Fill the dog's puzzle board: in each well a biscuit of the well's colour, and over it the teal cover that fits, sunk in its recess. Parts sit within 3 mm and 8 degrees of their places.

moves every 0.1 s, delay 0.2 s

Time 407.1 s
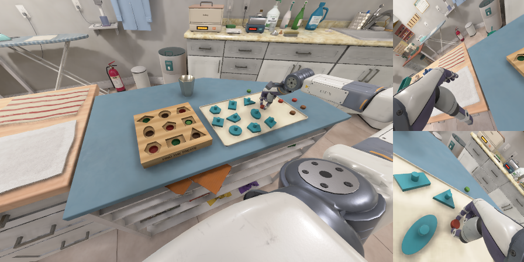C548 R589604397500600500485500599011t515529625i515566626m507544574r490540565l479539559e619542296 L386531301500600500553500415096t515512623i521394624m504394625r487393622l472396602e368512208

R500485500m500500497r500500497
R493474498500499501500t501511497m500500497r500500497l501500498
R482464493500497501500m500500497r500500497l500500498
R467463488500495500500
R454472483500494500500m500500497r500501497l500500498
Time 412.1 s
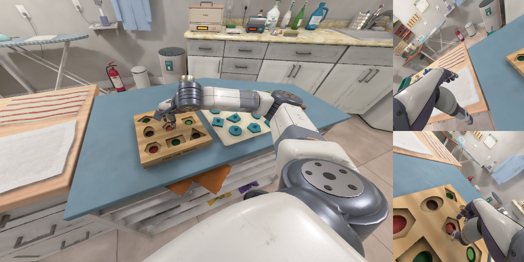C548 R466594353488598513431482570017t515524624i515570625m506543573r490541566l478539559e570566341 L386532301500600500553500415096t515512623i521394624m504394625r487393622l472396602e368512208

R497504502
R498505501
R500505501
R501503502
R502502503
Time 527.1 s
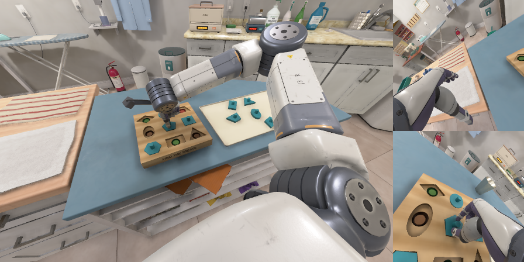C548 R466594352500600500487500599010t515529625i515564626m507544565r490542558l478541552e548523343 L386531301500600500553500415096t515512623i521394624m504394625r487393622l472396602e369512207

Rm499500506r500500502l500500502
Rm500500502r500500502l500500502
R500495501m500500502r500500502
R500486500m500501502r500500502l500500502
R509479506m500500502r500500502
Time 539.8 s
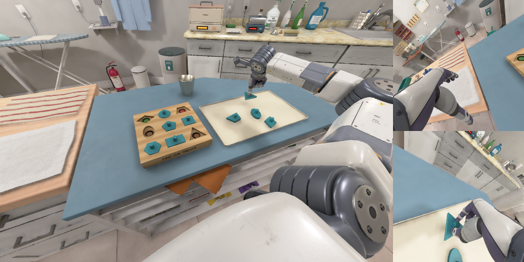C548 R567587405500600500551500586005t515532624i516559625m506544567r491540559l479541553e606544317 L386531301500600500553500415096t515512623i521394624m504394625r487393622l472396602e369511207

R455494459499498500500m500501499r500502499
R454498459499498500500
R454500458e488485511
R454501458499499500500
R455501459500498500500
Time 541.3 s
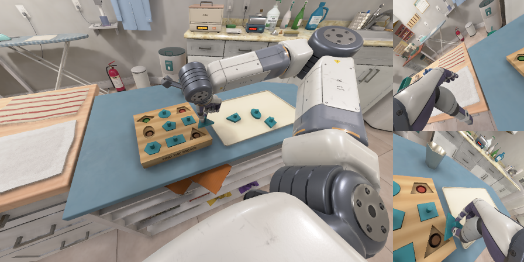C548 R502583346501600500544499590005t515532624i516559625m507545564r490542557l479542552e571522338 L386531301500600500553500415096t515512623i521394624m504394625r487393622l472396602e369511207

R497509497
hold
hold
hold
R499502500
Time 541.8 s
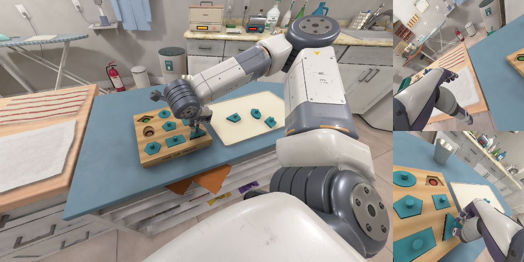C548 R496589341500600500544500590005t515532624i516559625m507545564r490542557l479542552e561519340 L386531301500600500553500415096t515512623i521394624m504394625r487393622l472396602e368511207

R500506500t500505499i500495499
R500510500t500502500i500498500
R501511500t500499500i500501500
R500508500t500497500i500503500
R500505500t500495500i500505500
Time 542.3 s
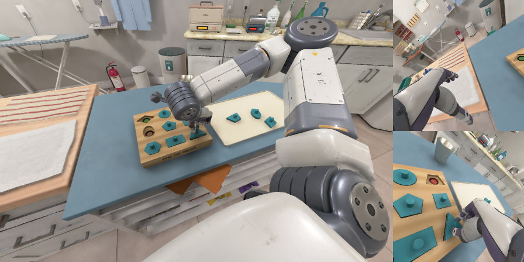C548 R496591341500600500544500590006t515532624i516560626m507545564r490542557l479542552e560521340 L386531301500600500553500415096t515512623i521394624m504394625r487393622l472396602e369511207

Rt500494500i499507500m500501503r500500503l500499502
Rt500497500m500499507r500500504l501497503
Rm500499505r500499503l500498505
Rm500500503r500497504l500499504
Rm500500502r500498505l500500503
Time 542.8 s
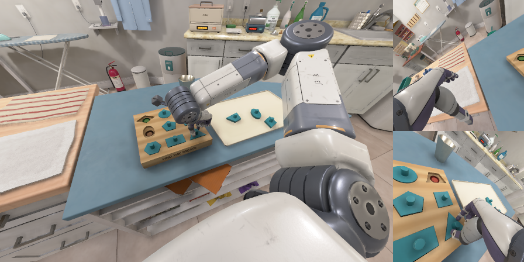C548 R496594341500600500544500590015t515525624i515567626m507545567r490542559l479540554e560522341 L386531301500600500553500415096t515512623i521394624m504394625r487393622l472396602e369511207

R500496500
R500488500m500500502r500500502l500500502
R509481505m500500502r500500501
R524479513500499500500
R539483520500497500500m499500502
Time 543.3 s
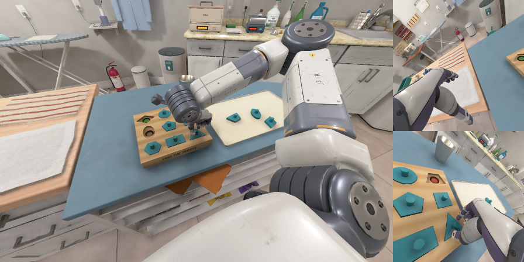C548 R496592341500600500544500590015t515526624i515568626m507544571r490540565l479539558e560521341 L386531301500600500553500415096t515512623i521394624m504394625r487393622l472396602e369511207

R548490525500496500500
R551496527500497500500e563526473
R551498528500497500500m500500501e560529468
R550499527501497500500
R551499527501496500500
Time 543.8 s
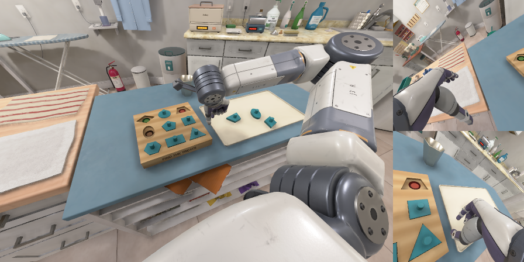C548 R514585350500600499541501591015t515526624i515568626m506544573r490540566l478539559e585527331 L386531301500600500553500415096t515512623i521394624m504394625r487393622l472396602e368512207

R552500527500496499500
R552500528500496499500
R551501528501497499500
R551501528501497500500
R551502527501496500500
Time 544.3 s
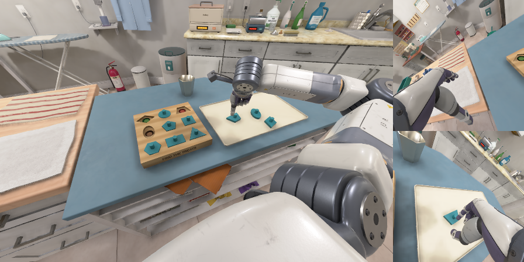C548 R539584363500600499535501594015t515526624i515568626m506544574r490540566l478539559e608546314 L386531301500600500553500415096t515512623i521394624m504394625r487393622l472396602e368512207

R550504527500496500500e512528474
R549509527500496500500e508525478
R546515525501497500500e506521480
R536520519501498499500e504514485
R522521511
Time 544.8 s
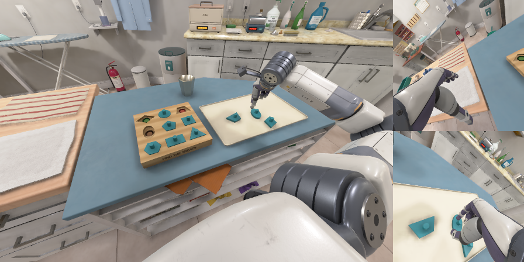C548 R564586377499600499529501596015t515526624i515568626m506544574r490540566l478539559e616561300 L386531301500600500553500415096t515512623i521394624m504394625r487393622l472396602e369511207

R509515505
R502508502500499500500
hold
R500500500
hold
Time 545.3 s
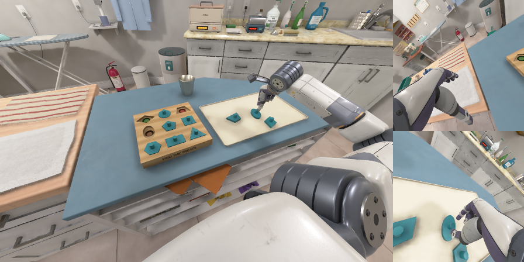C548 R574594382500600500527500596015t515526624i515568626m506544574r490540566l478539559e618565295 L386531301500600500553500415096t515512623i521394624m504394625r487393622l472396602e369511207

R500501500
R499507500
R499513500t500505500i500494500
R500517499
R500516500i501493500
R500511500t500504500i501493500
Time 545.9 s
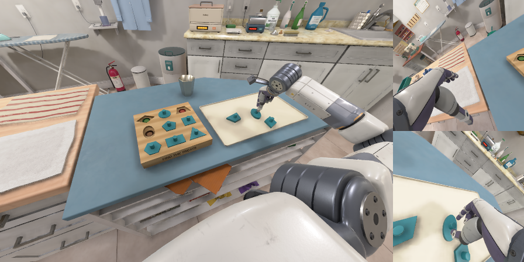C548 R574596382500600500527500596014t515527624i515567626m506544574r490540566l478539559e618565294 L386531301500600500553500415096t515512623i521394624m504394625r487393622l472396602e369511207

Rt500504500i501493500
Rt500501500i500497499
Rt501503499i501495498m500500499
Rt501507498i501492497m500500497r500500497l501500497
hold
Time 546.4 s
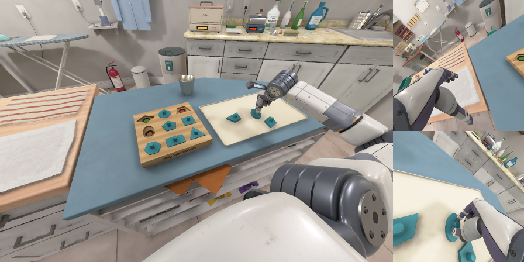C548 R574601382500600500527500596006t515531625i516559626m506544574r490540566l478539559e618565293 L386531301500600500553500415096t515512623i521394624m504394625r487393622l472396602e369511207

Rt500508498m500500497r500500497
R500495500m500500497r500500497l501501498
R500487500m500500497r500500497l501501498
R495474499t501508498m500500497l500500498e498498506
R486461496m500500497r500501497l500500498e496494513
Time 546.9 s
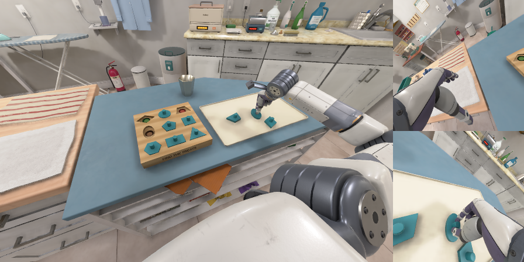C548 R574600382500600500527500596005t515531624i516559626m506544570r490540562l479540556e618565293 L386531301500600500553500415096t515512623i521394624m504394625r487393622l472396602e369511207

R473458492500498500500
R460466488500497500500m500500497l500501498
R449477485500496500500
R445487483500496500500r499501499l500501499
R443493483500495500500
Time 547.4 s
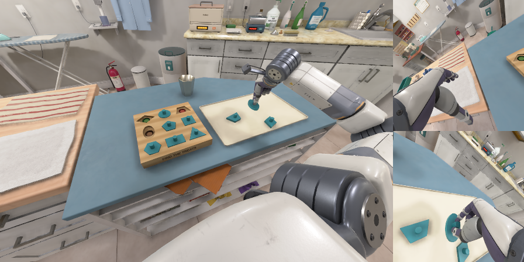C548 R562583379500600500524500597005t515531624i516559626m506545566r491541558l479540553e616561300 L386531301500600500553500415096t515512623i521394624m504394625r487393622l472396602e369511207

R443498482500495500500
R443500483499496500500
R443500482499496500500e473465532
R442500483500495501500e468460531
R443499483500495501500e463462530
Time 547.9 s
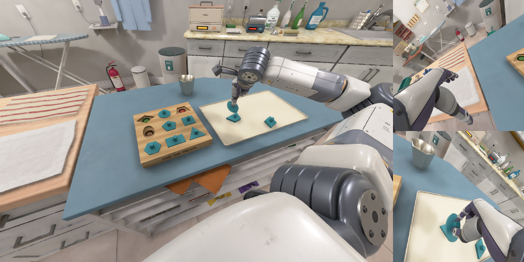C548 R535581371501600500517500599005t515531624i516559626m506544565r490541558l478541552e609546314 L386531301500600500553500415096t515512623i521394624m504394625r487393622l472396602e369511207

R443500483500496500500e459463530
R443500482499496500500
R443500483500495500500
R443500483500495501500
R442500482500495501500
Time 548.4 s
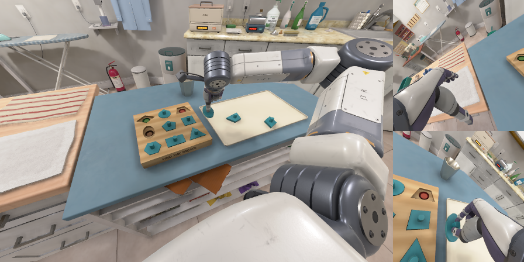C548 R506581362501600500509500600005t515531624i516559626m506544565r490541558l478541552e589528329 L386531301500600500553500415096t515512623i521394624m504394625r487393622l472396602e369511207

R443499482500496501500e443479516
R443499482500496500500e441481512
R443499483500496500500e440484508
R443501483500495500500e442490506
R443503483500495501500e442494503
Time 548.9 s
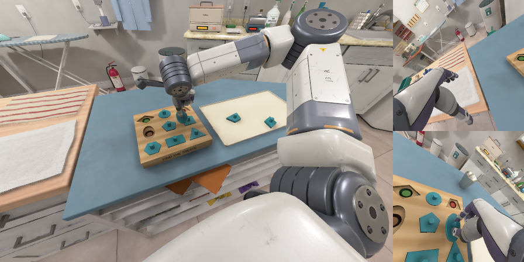C548 R478581354500600500502500600005t515531624i516559626m506544565r490541558l478541552e562517339 L386531301500600500553500415096t515512623i521394624m504394625r487393622l472396602e369511207

R445507483500496501500e444498500
R447512484500496501500
R457516487500496500500
R472519491
R488515496
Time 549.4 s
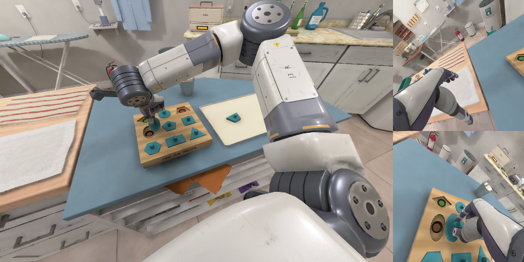C548 R451584346500600500495500600005t515531624i516559626m506544565r490541558l478541552e533514340 L386531301500600500553500415096t515512623i521394624m504394625r487393622l472396602e369511207

R497508499
hold
hold
hold
R499503500
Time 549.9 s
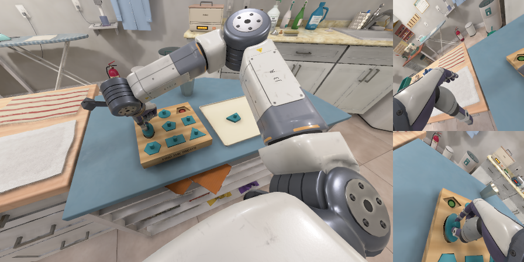C548 R445589344500600500493500600005t515531624i516559626m506544565r490541558l478541552e524517340 L386531301500600500553500415096t515512623i521394624m504394625r487393622l472396602e368511207

R499506499500501500500t501506499i501495499r500501500
R500510499t500502500i500498500
R500511500500501500500t500499500i500501500r500499500
R500509500t500496500i500503500r500499500
R500505500t500495499i499505499
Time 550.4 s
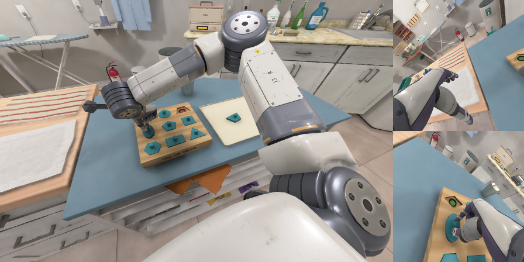C548 R445592344500600500494500600006t515531625i516560626m506544565r490542558l478541552e523518340 L386531301500600500553500415096t515512623i521394624m504394625r487393622l472396602e369511207

Rt500493499i499509499m500499503r500500503l500498502
Rt500497500i499507500m500498504r500499504l501497503
Ri500504500m500498505l500499505
Rm500498504
Rm500500502r500500502
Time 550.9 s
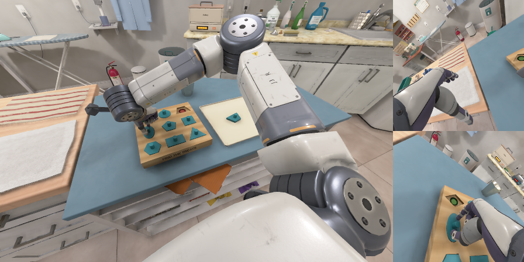C548 R445594344500600500494500600016t515524624i515568625m506543568r490540561l479539555e523520341 L386531301500600500553500415096t515512623i521394624m504394625r487393622l472396602e369511207

R500495500t500501500m500500502r500500502l501500502
R500486500r500500502
R511479502m500500502r500500502
R530479505500501500500m500501502r500500502l500500501
R549484508r500500502
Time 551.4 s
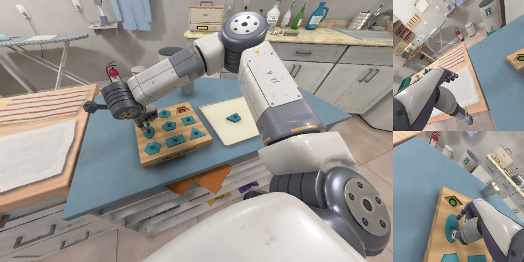C548 R445590344500600500494500600015t515526624i515569625m506542572r490540564l479539559e523519340 L386531301500600500553500415096t515512623i521394624m504394625r487393622l472396602e369511207

R559490510500502500500
R560495510m500501501e562499499
R560498510e564503495
R559500509500501499500e565508492
R561500510500502499500e567516489
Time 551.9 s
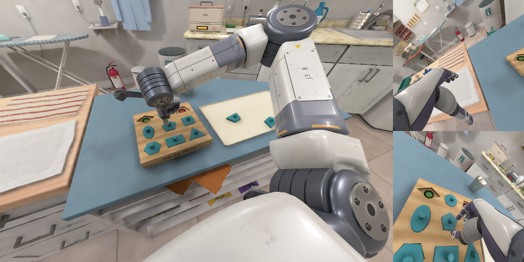C548 R470584348500600501496499600015t515526624i515569625m507543574r490540566l478539559e546516341 L386531301500600500553500415096t515512623i521394624m504394625r487393622l472396602e368512207

R561500510500502500500e567518483
R561500510499502500500
R561501510
R560500510500502499500
R560500510
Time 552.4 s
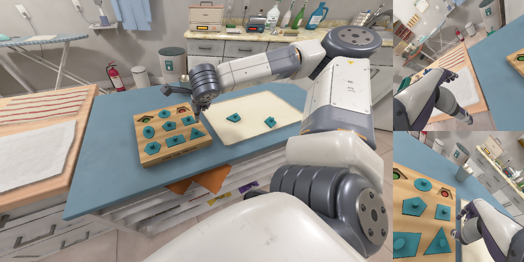C548 R500584352500600500499500600015t515526624i515569625m507543574r490540566l478539559e580523334 L386531301500600500553500415096t515512623i521394624m504394625r487393622l472396602e368512207

R561500510
R561501510500502500500
R561500510
R560500510500502500500
R560500510e521550453
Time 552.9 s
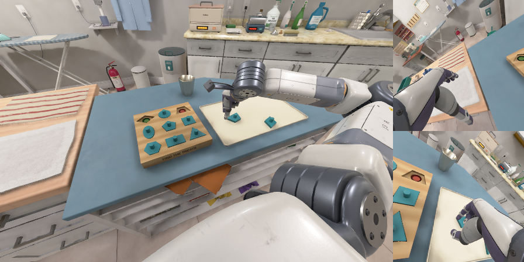C548 R530585357500600500501500600015t515526624i515569625m507543574r490540566l478539559e608545314 L386531301500600500553500415096t515512623i521394624m504394625r487393622l472396602e368512207

R560500510500502499500e514546457
R560501510e508540461
R560502510e504531465
R560504510500501500500e502527467
R558508509500502500500e500523471
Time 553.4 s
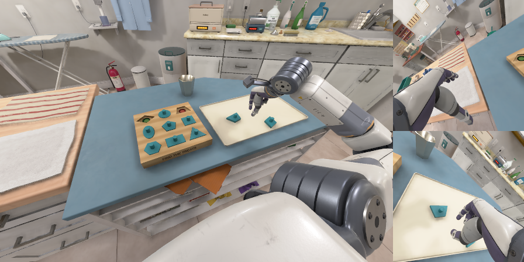C548 R559584362500600500504500600015t515526624i515569625m507543574r490540566l478539559e618569292 L386531301500600500553500415096t515512623i521394624m504394625r487393622l472396602e369511207

R556514509e500520472
R544519507500501499500e499516478
R529522505
R513517503
R504509501
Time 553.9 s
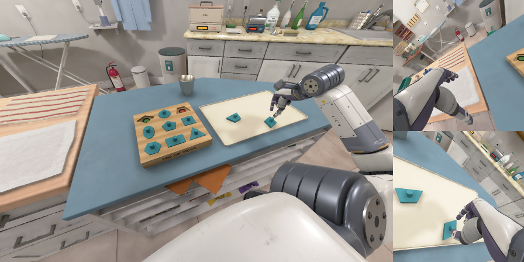C548 R585591366499600500506500600015t515526624i515569625m507543574r490540566l478539559e618580277 L386531301500600500553500415096t515512623i521394624m504394625r487393622l472396602e368512207

hold
hold
R499500500
R499501500
R499507500
R500513500t500505500i500495500
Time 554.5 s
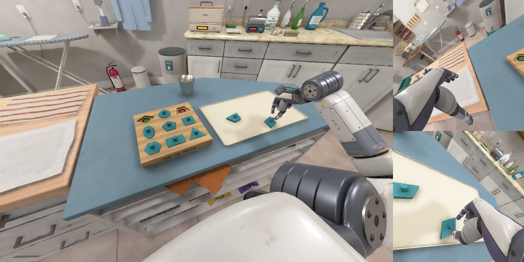C548 R587594366500600500506500600015t515526624i515569625m507543574r490540566l478539559e618582275 L386531301500600500553500415096t515512623i521394624m504394625r487393622l472396602e369511207

R500517500e499505493
R500516500t500505500i500495500e498507494
R500510500t500504500i500495500
Rt500504500i500495500
Rt500504500i500495500
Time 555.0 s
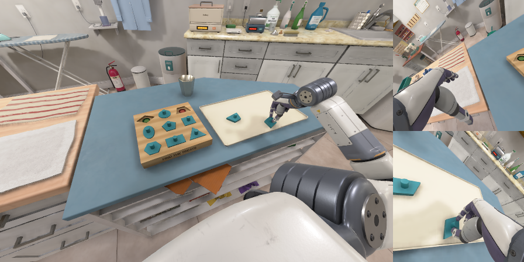C548 R587600366500600500506500600008t515530624i515564625m507543574r490540566l478539559e618583272 L386531301500600500553500415096t515512623i521394624m504394625r487393622l472396602e369511207

R500500500t500501499i500498499
Rt501505498i501494498m500500499r500500499l501500499
Rt501507498i501493498m500500497r500500497l501500497
hold
R500495500i501494498m500500497r500500497
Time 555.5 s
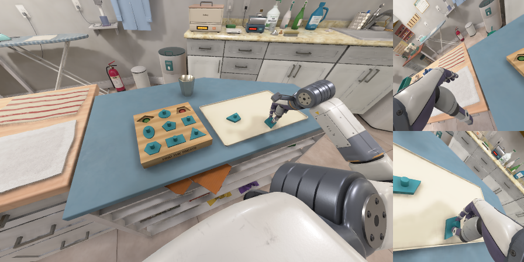C548 R587601366500600500506500600005t515532624i515561625m507543574r490540566l479539559e618584272 L386531301500600500553500415096t515512623i521394624m504394625r487393622l472396602e369511207

R500486500m500500497r500500497l500500498
R495473500500501500500m500500497l500500498e502492513
R485461499500503500500m500500497r500500497l500501498e502487522
R470459500500505500500e501480532
R455466500500508500500m500500497r500501498l500501498e500472539
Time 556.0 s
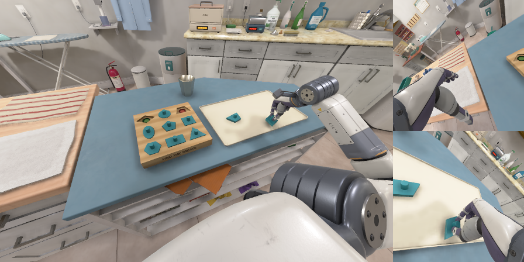C548 R587596366500600500506500600004t515533624i516560625m507544569r490540561l479539555e618582274 L386531301500600500553500415096t515512623i521394624m504394625r487393622l472396602e369511207

R445479499500509500500e498468541
R440488499500510500500e495462544
R440494499500511500500m500501498r500501499l500501499e491457547
R439497499500511500500
R438499499500511500500
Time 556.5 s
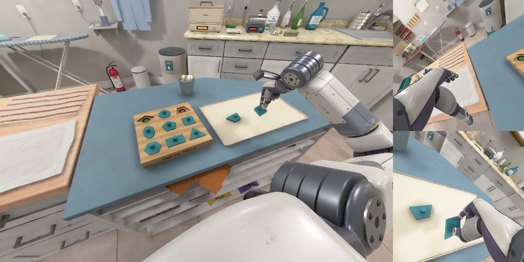C548 R565582366500600500519500598004t515533624i516560625m507544566r490541559l478540553e618569292 L386531301500600500553500415096t515512623i521394624m504394625r487393622l472396602e369512207

R438499499500511501500r499501499
R438501499499511501500
R439500499499510501500e448445548
R438500499500510500500e441447544
R438499499500511501500e435454538
